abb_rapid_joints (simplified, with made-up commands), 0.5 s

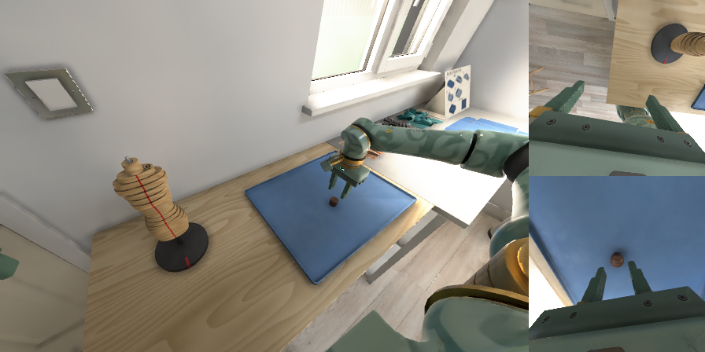R joints 94 83 -92 107 -124 95 -99, 442 -455 79, 0 0 -100, 99 10 0, 40. L joints 139 59 -101 122 157 -120 103, 414 256 298, 0 0 -100, 0 -100 0, 110. Torso joints 218. Base. Head -28 42. Camera 194 -39 518, 66 -35 -67, -47 -88 0
T_ROB_R: MoveAbsJ [94.1,82.7,-91.9,107.3,-123.6,95.1,-99.5], v10, fine, tool0;
T_ROB_R: g_MoveTo 40.3;
T_ROB_L: MoveAbsJ [139.0,59.3,-100.9,121.7,156.5,-120.3,103.5], v10, fine, tool0;
T_ROB_L: g_MoveTo 110.0;
Set_torso [217.9];
Set_base [0.0,0.0,0.0];
Set_head [-28.1,41.9];

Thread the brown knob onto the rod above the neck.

T_ROB_R: MoveAbsJ [92.6,82.3,-92.4,106.4,-123.4,92.7,-98.6], v20, fine, tool0;
T_ROB_L: MoveAbsJ [138.9,59.2,-100.9,121.6,156.5,-120.3,103.5], v10, fine, tool0;
Set_base [0.0,-0.1,0.0];
